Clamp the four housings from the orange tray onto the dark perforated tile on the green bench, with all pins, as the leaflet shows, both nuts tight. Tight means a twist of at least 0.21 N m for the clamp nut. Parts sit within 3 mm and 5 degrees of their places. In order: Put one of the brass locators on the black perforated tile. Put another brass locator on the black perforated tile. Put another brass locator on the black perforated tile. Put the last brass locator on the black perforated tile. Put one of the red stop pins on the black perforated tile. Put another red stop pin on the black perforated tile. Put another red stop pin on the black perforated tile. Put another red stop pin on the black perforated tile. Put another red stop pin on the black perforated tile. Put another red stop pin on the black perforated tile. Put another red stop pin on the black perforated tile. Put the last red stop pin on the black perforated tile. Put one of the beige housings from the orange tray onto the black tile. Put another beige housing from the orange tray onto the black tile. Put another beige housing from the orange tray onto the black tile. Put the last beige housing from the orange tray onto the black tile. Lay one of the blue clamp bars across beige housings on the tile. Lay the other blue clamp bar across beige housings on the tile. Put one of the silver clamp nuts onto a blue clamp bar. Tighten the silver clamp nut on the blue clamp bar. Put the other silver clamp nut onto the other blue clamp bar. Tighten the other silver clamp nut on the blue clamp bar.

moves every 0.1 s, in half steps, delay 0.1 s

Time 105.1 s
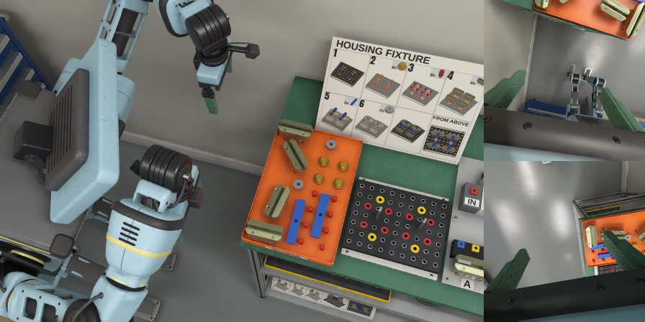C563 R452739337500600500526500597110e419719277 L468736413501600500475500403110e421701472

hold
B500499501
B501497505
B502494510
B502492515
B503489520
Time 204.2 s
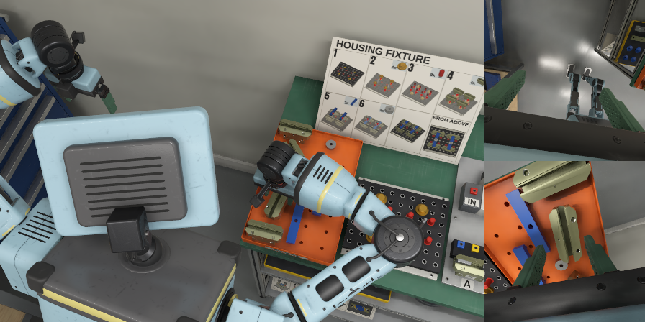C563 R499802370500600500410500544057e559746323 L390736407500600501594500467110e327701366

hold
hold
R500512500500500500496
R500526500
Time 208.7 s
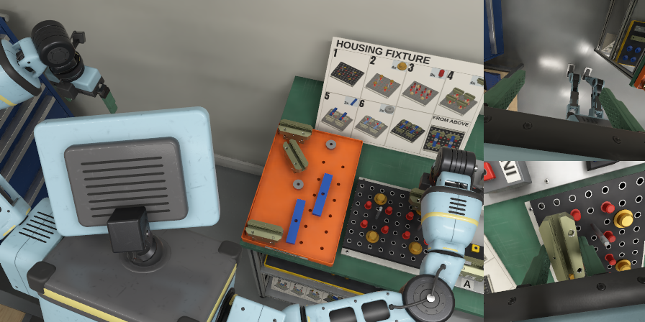C563 R597804365500600500470500405041e571754293 L390736407500600501594500467110e327701366

hold
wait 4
R498496502
hold
hold
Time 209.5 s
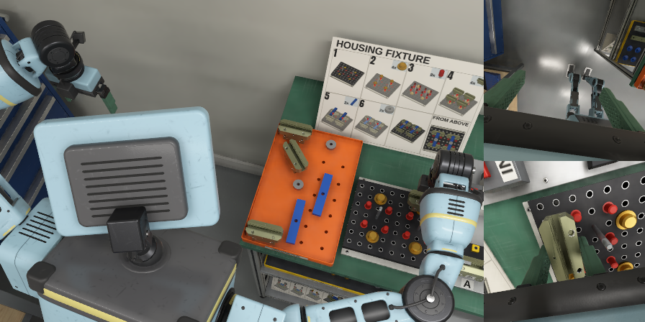C563 R597804366500600500470500405041e571754294 L390736407500600501594500467110e327701366

hold
R500500500
hold
R500502502
R500506502
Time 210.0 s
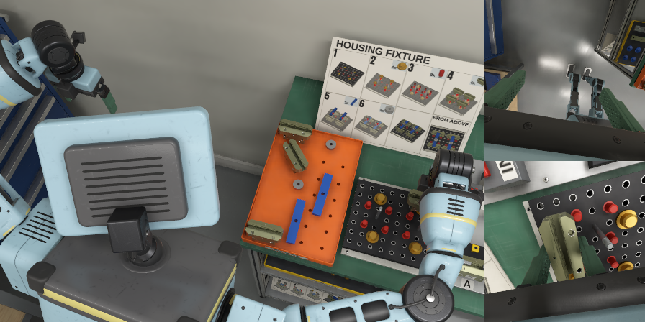C563 R597805366500600500470500405041e571754294 L390736407500600501594500467110e327701366

R500508500
R500508498
R500508498502500500500
R500508500
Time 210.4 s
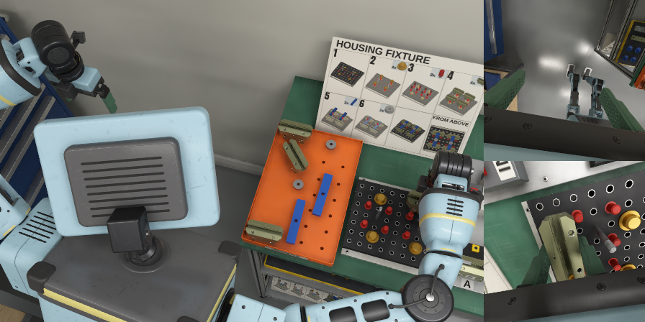C563 R597807366500600500470500405041e571755293 L390736407500600501594500467110e327701366

R498508502
R498508502
R498508500
R500508500
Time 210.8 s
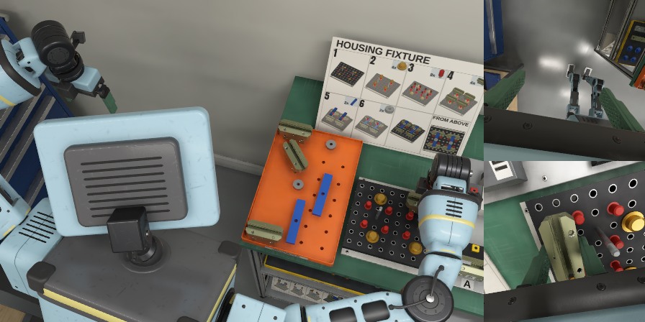C563 R597809366500600500469500405041e571756293 L390736407500600501594500467110e327701366

R500510500
R498508500
R498504500
hold
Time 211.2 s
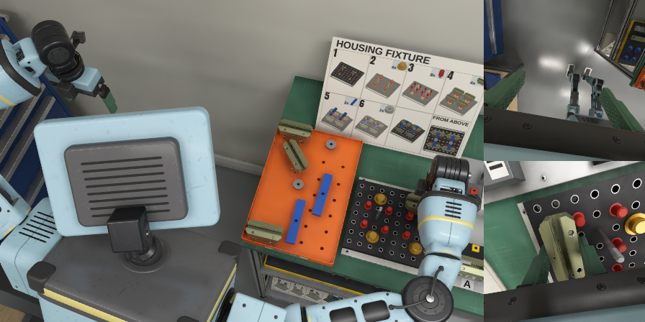C563 R597811366500600501470500405041e571756293 L390736407500600501594500467110e327701366

hold
R498502500500500500514
R498502500500500500513
hold
R502500500
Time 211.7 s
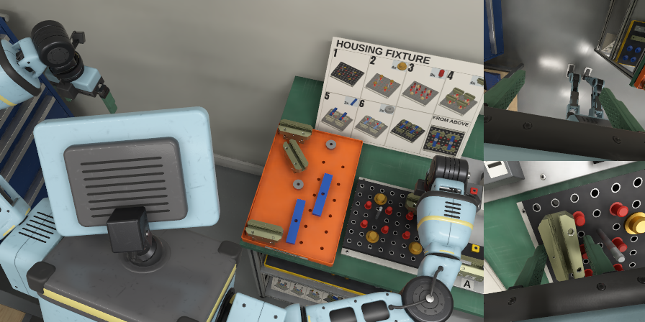C563 R596811366500600501470500405054e571756293 L390736407500600501594500467110e327701366

R502498500
R500484500
R500466500
R500446500
